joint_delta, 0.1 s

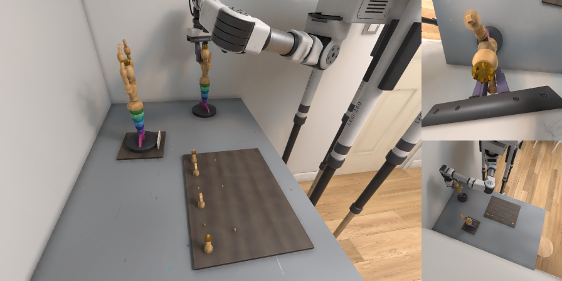R joints -27 101 77 110 75 97 161, 629 -227 246, 0 -1 -100, 92 40 0, 18. Torso joints 676. Base. Camera 679 697 495, -9 -79 -60, -100 9 3

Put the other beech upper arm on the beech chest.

R500499501501501499500513 B500500500
